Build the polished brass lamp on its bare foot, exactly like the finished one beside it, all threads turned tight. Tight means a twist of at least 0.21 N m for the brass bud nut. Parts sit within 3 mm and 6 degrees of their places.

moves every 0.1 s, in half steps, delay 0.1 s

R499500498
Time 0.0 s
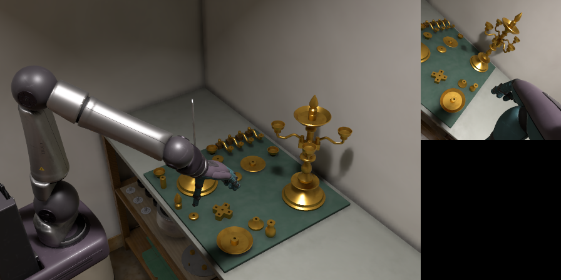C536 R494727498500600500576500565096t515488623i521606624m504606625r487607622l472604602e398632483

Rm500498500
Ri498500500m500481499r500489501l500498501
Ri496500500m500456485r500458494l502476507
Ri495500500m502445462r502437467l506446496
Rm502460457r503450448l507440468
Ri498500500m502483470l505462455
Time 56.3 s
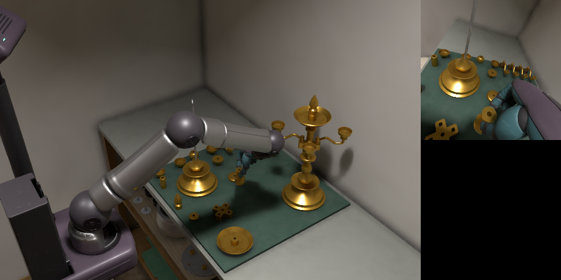C536 R516771577473596494478500598007t516531624i516561626m507545563r490543556l478542551e475680510

R441352538500506500500e428432500
R440352540501508502500
R443352542501512502500
R441354542501512502500
R441354544500514500500
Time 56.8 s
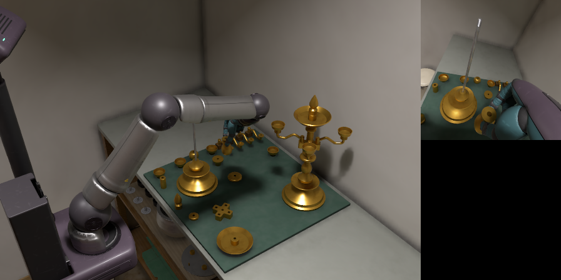C536 R505742585473596495482500598007t516531624i516561626m507545563r490543556l478542551e460667510

R438356547500516500500
R433360551500516500500
R430364555500518500500
R428372555500516500500
R428382553500516500500
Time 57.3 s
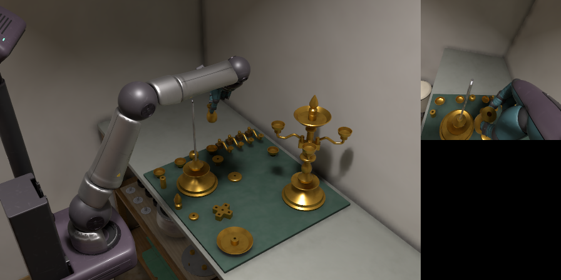C536 R493715595473596498493500600007t516531624i516561626m507545563r490543556l478542551e447658510

R432402548501514502500
R442422540503512501500
R456454531502510499500
R466480523502508499500
R478508514
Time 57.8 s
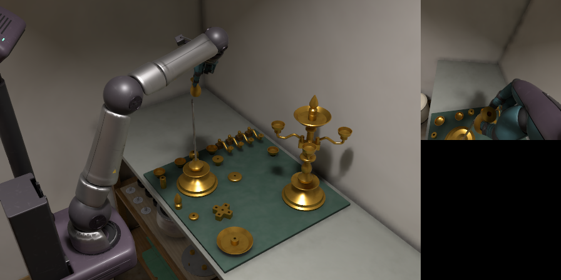C536 R481697605472596501502500600007t516531624i516561626m507545563r490543556l478542551e439655511

R487522507
R494520502
R499512496
R499502496
hold
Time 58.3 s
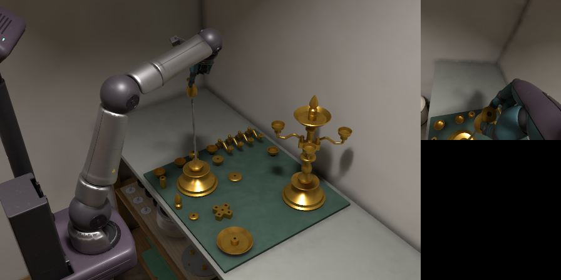C536 R478700607472596501504500600007t516531624i516561626m507545563r490543556l478542551e438655511

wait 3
R500496494
hold
hold
R501506491503500503500
R501514491506500504500
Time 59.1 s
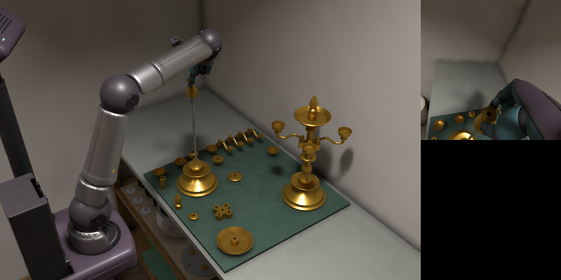C536 R478700607472596501504500600007t516531624i516561626m507545563r490543556l478542551e438654510

R503518490
R502518493505500502500
R500516494
R499514496
hold
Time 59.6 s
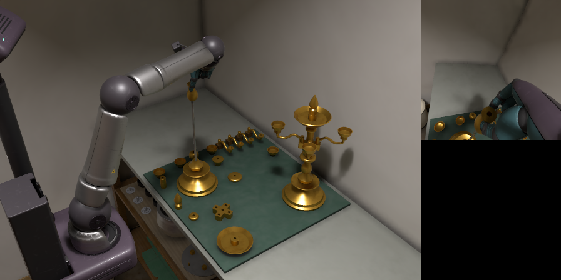C536 R478703606470595504504497600007t516531624i516561626m507545563r490543556l478542551e438654509

hold
hold
R499502496
R499496496
R499490496
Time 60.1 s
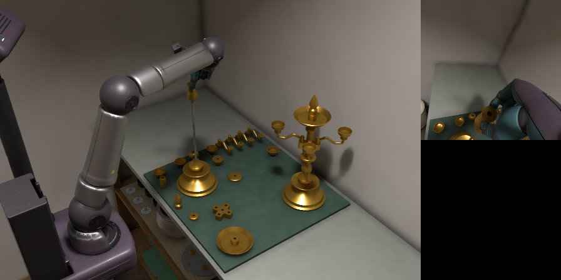C536 R478704606470595505504496600007t516531624i516561626m507545563r490543556l478542551e438654509

R499486496
hold
hold
hold
hold
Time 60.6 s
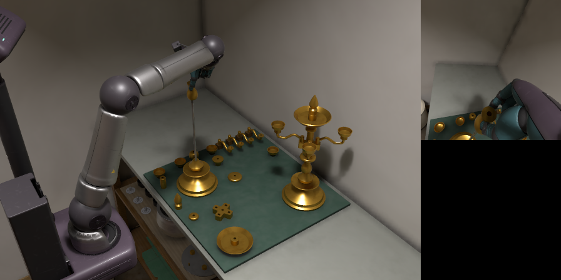C536 R478702606470595504504497600007t516531624i516561626m507545563r490543556l478542551e438654509

hold
R501498497503500501500
R503502497503500503500
R503506497
R501510497
R499510498
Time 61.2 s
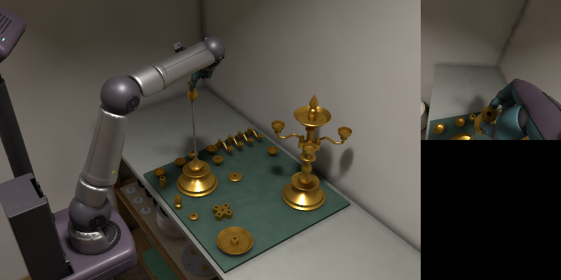C536 R479703606469595505504496600007t516531624i516561626m507545563r490543556l478542551e438654509

R499510496
hold
hold
hold
R499502498500500500500
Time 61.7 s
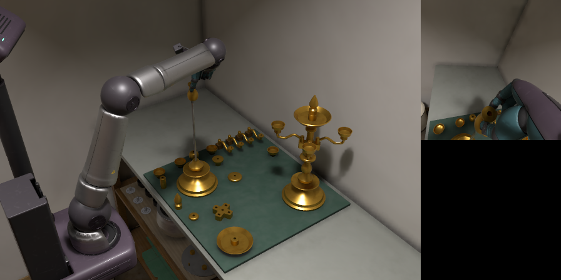C536 R479704606469595506504495600007t516531624i516561626m507545563r490543556l478542551e439654509

R499496498
R497490497
R497488497
R497486497
R499488496
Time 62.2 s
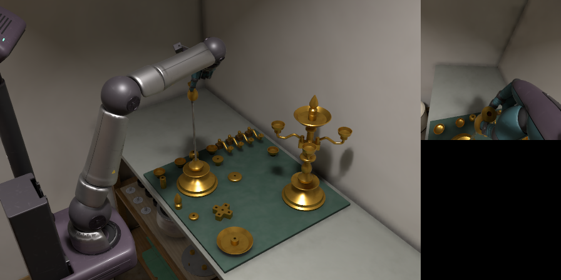C536 R479703606469595506504495600007t516531624i516561626m507545563r490543556l478542551e439655509

hold
hold
Rt501513496i503484494
hold
hold
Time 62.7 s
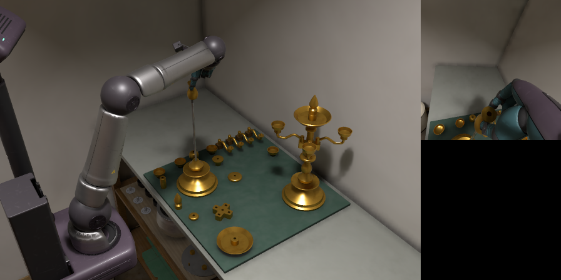C536 R479702606469595506504495600007t516531624i517561626m507545563r490543556l478542551e438654509

R498500494
R497504492
R497508492
R497510492
R500510494
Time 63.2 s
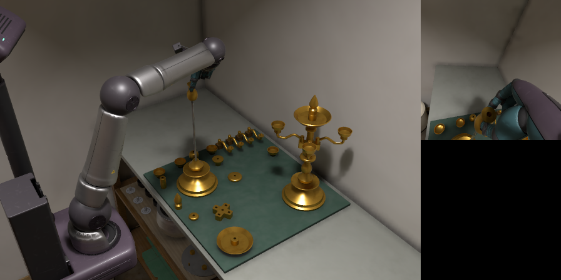C536 R478703606469595506504495600007t515531624i517560625m507545563r490543556l478542551e438654509

R501510496
R501512496
hold
hold
Rt503514496i501486495
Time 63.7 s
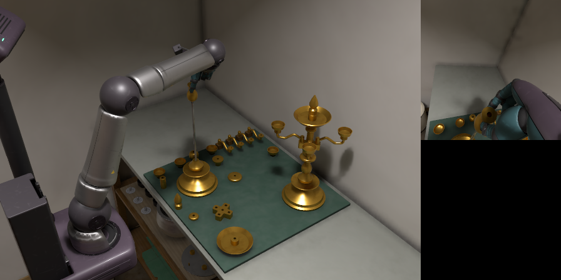C536 R478704606469595507504495600007t516530624i517560625m507545563r490543556l478542551e438654508

hold
hold
R497502497
R499496496
R499492496
R499488496
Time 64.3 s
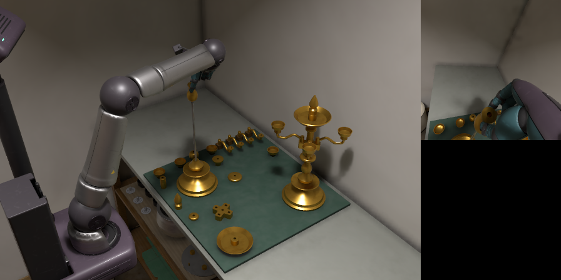C536 R478704606469595506504495600007t516530624i517560625m507545563r490543556l478542551e438654508

hold
hold
R499492496
hold
hold
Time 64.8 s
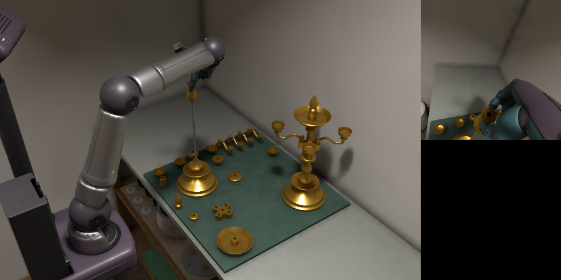C536 R478703606469595506504495600007t516530624i516560625m507545563r490543556l478542551e438654508

hold
R501500497
R502502499499500498500
R502506499
R501508497
R499510496
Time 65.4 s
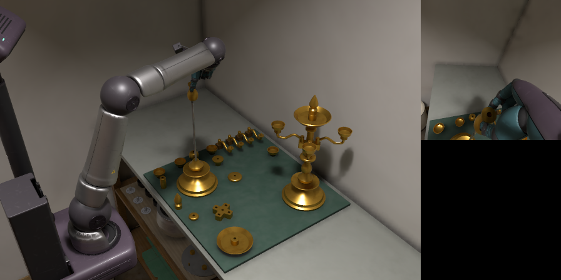C536 R479703606470595505504496600007t516530624i516560625m507545563r490543556l478542551e438654509

R499510496
hold
R499510498498500501500
hold
hold
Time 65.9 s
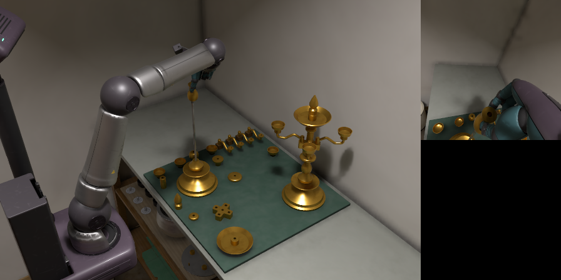C536 R479704606470595506504495600007t517530624i516560625m507545563r490543556l478542551e438654509

hold
R497504497
R497498497
R497492497
R497488497
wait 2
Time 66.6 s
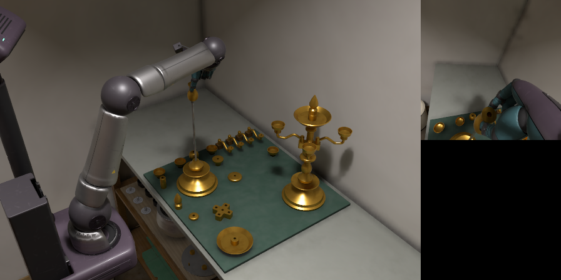C536 R479703606470595505504496600007t517530624i516560625m507545563r490543556l478542551e439655509

R499492496
hold
hold
hold
R497500497
R496504499501500497500
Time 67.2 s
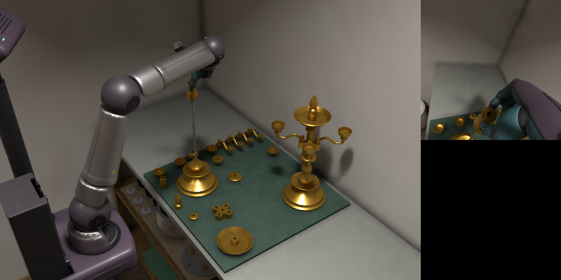C536 R479703606470595505504496600007t517530624i516560625m507545563r490543556l478542551e438654509

R494506500
R496508499
R497510497
R499510496
hold
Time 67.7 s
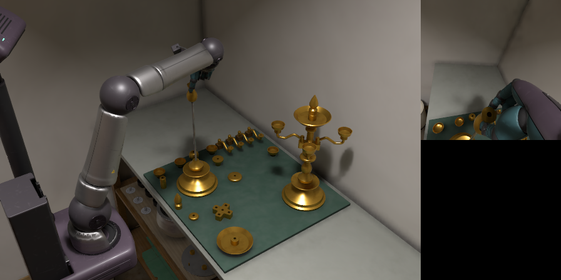C536 R478705607471595505504496600007t517530624i516560625m507545563r490543556l478542551e438654509

hold
hold
hold
R501512496
R501528496
R501546496
